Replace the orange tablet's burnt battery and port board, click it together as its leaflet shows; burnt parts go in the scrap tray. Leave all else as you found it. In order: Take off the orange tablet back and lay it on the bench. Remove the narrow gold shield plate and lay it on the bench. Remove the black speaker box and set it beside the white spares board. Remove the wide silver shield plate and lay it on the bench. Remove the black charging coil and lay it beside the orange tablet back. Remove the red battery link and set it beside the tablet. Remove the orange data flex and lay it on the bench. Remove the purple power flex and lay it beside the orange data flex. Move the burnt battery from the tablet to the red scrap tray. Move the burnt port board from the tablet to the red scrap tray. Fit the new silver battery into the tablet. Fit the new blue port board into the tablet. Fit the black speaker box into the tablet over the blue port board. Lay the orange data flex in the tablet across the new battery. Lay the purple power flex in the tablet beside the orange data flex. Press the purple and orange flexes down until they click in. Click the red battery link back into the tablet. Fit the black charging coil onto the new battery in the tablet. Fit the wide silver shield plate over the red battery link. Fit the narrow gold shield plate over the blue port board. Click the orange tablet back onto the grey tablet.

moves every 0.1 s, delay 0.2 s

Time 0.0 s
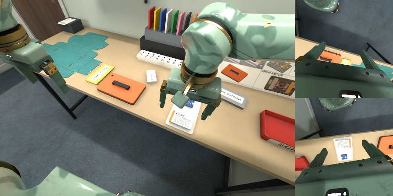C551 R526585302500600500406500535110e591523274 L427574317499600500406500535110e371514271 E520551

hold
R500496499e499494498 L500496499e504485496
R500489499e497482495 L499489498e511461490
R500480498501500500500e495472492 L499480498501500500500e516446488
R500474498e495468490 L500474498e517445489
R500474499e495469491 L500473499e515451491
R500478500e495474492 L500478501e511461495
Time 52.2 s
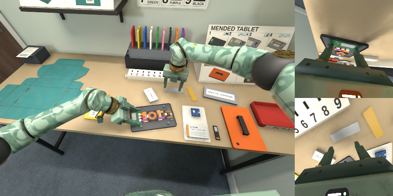C551 R530628361500600501589500455066e578555310 L487636325566575508487500599063e397589274 E496552

R469501458499537501500
R469501458499537501500
R470501459499536501500
R472502463499533500500
R481507475499523500500
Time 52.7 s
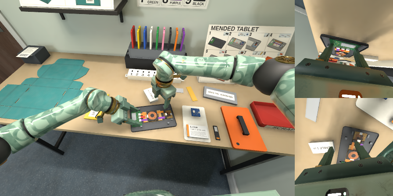C551 R513628338500600501541501409066e577560309 L487636325566575508487500599063e397589274 E496552

R490512488499511500500
R497509496499504500500
R499504499
hold
hold
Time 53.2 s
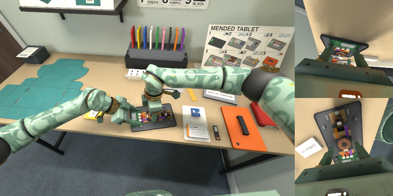C551 R506632328500600500513500401066e574565309 L487636325566575508487500599063e397589274 E496552

R500500501
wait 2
R500506501
R500511500
R500512500
R500510501
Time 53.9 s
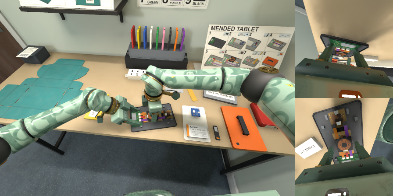C551 R506633328500600500513500401066e574565309 L487636325566575508487500599063e397589274 E496552

hold
hold
R500500500501500501460
R500501501500500501460
R500501501500500500460
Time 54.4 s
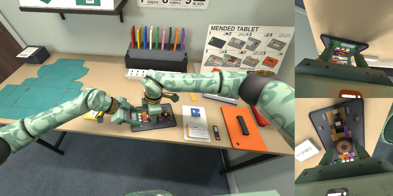C551 R506636328500600500513500401066e573567308 L487636325566575508487500599063e397589274 E496552

R500501501500500500490
R500501501500500500490
R500501501500500500490
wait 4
R500499501
R500498501
R500495501
R500493501
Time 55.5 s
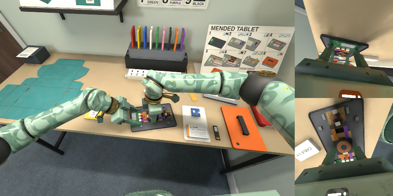C551 R506636328499600500513500401053e574567308 L487636325566575508487500599063e397589274 E496552

R500493501
R500492501
R500490501
R500490500
R500494500
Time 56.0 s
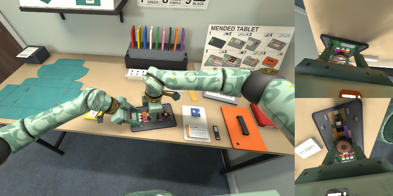C551 R506632328499600500513501401053e574565308 L487636325566575508487500599063e397589274 E496552

hold
hold
R510497501500501500500
R522494502500502500500
R537495502499504500500
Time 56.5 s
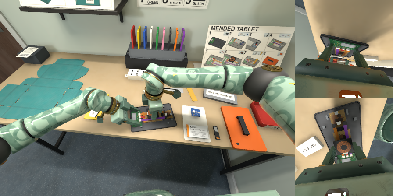C551 R507630328499600500513500401053e576564308 L487636325566575508487500599063e397589274 E496552

R548499502499505499500
R553501502500505499500
R554501502500505500500
R554501502499505500500
R554501502499505499500
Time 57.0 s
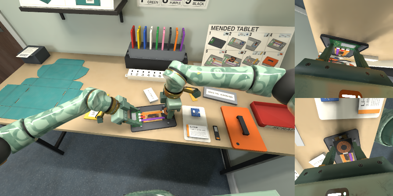C551 R530628328500600501505501400053e598561300 L487636325566575508487500599063e397589274 E496552

R553501502499505499500
R553500502500505500500
R554500502500505500500
R554502501500506499500
R551507502500506499500
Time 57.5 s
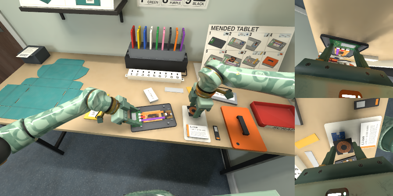C551 R556628328499600500497500400053e614559289 L487636325566575508487500599063e397589274 E496552

R546512502500505499500
R530520501
R514524501500501500500
R504521501e498505502
R500514501 Le501500501
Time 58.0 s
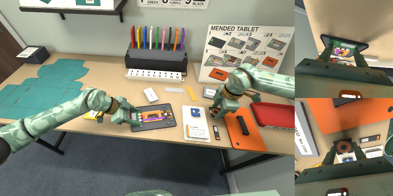C551 R581635328500600500488500401053e624558276 L487636325566575508487500599063e397589274 E496552

R499506501
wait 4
R500502500
R500501500
hold
R500501500500500500513
hold
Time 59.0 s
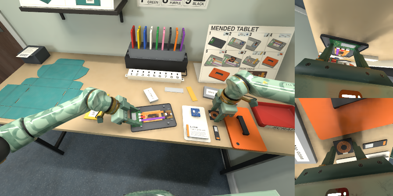C551 R582639329500600500487500401053e623559277 L487636325566575508487500599063e397588275 E496552

hold
hold
R499499500
R499490500
R497479501500500500460
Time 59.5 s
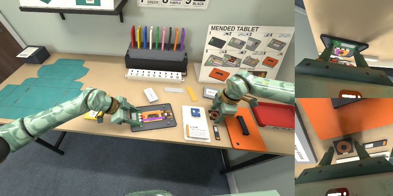C551 R582639329500600500487500401066e624558277 L487636325566575508487500599063e397588275 E496552

R484475501500499500460
R468478500499497500460
R456487500499496500500
R451496500500496500468
R450500499500496500500
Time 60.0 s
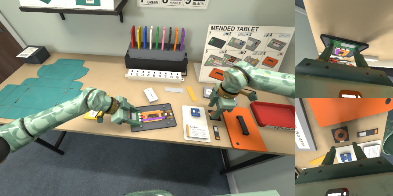C551 R569628328500600500491500400026e621556281 L487636325566575508487500599063e397588275 E496552

R450500499500495500500
R449500499500495500500
R449500499500496500500e466504527
R449500499500496500500
R449500499500496501500
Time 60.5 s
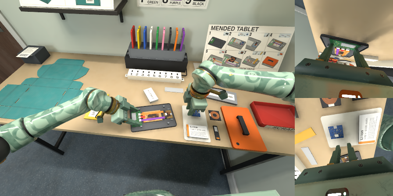C551 R542628328500600500499500400022e605560296 L487635325566575508487500599063e397588275 E496552

R449500499500496501500
R450500498500495501500
R450500499500495500500
R450500499500496500500
R451500498500496501500
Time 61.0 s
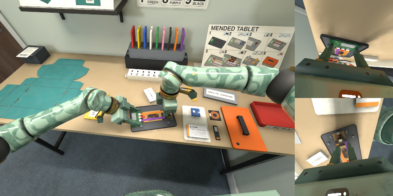C551 R515628327500600500508500400022e582563307 L487635325566575508487500599063e397588275 E496552

R456502499500496501500
R471508500
R486512500
R495509500
hold
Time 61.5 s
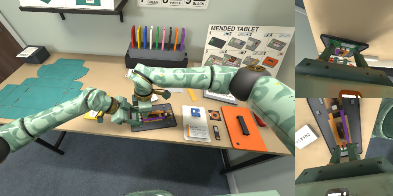C551 R496631326500600500513500401022e565566310 L488635325566575508487500599063e397588275 E496552

R500501501500499500500
hold
hold
R501506501
R501512502
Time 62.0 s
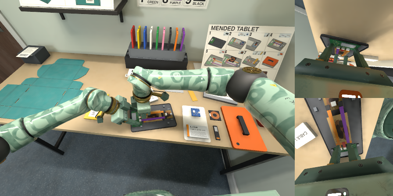C551 R496632326500600500513500401022e564566309 L487635325566575508487500599063e397588275 E496552

R500513502
R500510501
R500506500
hold
R500502500500499500478
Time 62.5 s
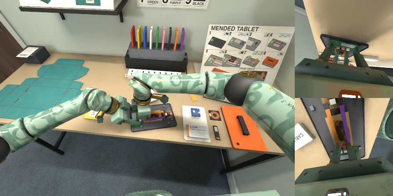C551 R496636327500600500513500401022e564569309 L487635325566575508487500599063e397588275 E496552

hold
R500502501500500500500
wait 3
R500501501
R500500500
R500499499
R501498498
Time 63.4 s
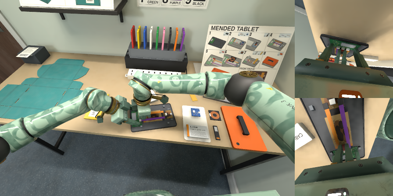C551 R496636327500600500514500401009e564569309 L487635325566575508487500599063e397588275 E496552

R501496499
R500496499
R500494501
R500492502
R500490503
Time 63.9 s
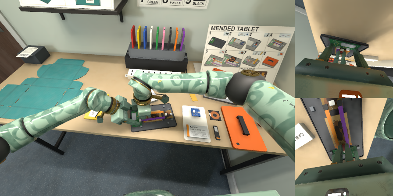C551 R496634326500600500514500401009e564567309 L487635325566575508487500599063e397588275 E496552

R500490503
R500494502
hold
hold
R500500501
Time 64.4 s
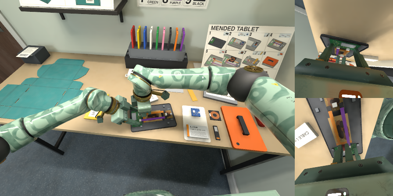C551 R496630327500600500514500401009e565565310 L487635325566575508487500599063e397588275 E496552

R499499502
R498493509499498501500
R496488518499495503500
R493491533498491506500
R491498546498487508500 L499511499
R490506548498486509500 L500506499500500501500
R491514542498487509500 L500499500500500500500
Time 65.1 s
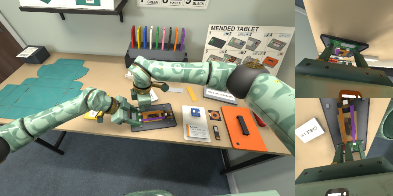C551 R494627335496600498521499402009e563563311 L487635325566575508487500599063e397588275 E496552

R494522527500492506500 L500492500
R498527513501497502500 L499486499
R500523504 L492490497501499501500
R500515500 L486500497501499502500
R500507499 L489508498500499502500
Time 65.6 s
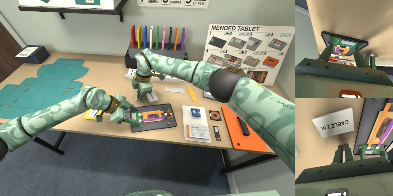C552 R491636353485599493539500408009e550567308 L487632324566575508487500599063e395587274 E496552

R500503499 L496512499
L500512500
L500510500
L500510499
L500512499
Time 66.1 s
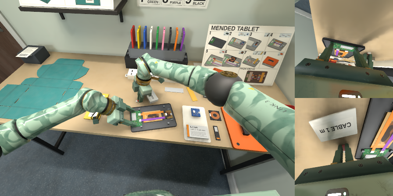C551 R491639353485599494539501408009e550568308 L483635324564576509485500599064e394588273 E496552

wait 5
R500501500
R500500500
hold
R500500500500500500510
R500500501500500500507
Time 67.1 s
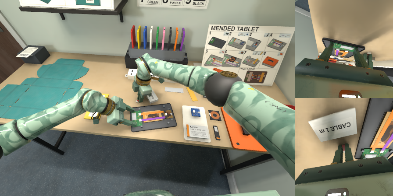C551 R491639353485599494539500408009e550568308 L483635324565575509486500599063e394588273 E496552

hold
hold
R500498500
R500490500
R501481499500500500503
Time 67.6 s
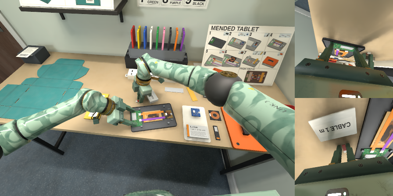C551 R491638353485599494539500408016e550568308 L483635324565575509486500599063e394588273 E496552

R501476492500503498500
R501477482501506496500
R501486471502510494500
R501496463502513493500
R501502461501514492500
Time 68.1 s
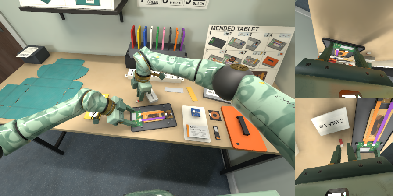C551 R491628347488599497533501406019e558563311 L484635324565575509486500599063e394588273 E496552

R502505464501512492500
R501510477500508495500
R500514491
R500511498
hold
